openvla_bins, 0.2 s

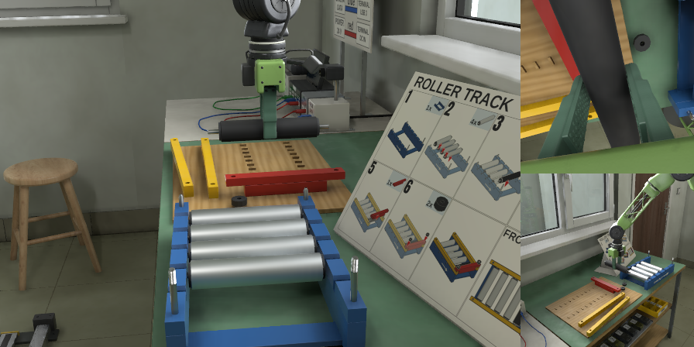R 15 -70 1088, 2 94 33, 10 33 -94, 37. Base. Camera 434, -2 -95 -32

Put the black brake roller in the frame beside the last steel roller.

126 140 93 127 130 128 1 128 128 128
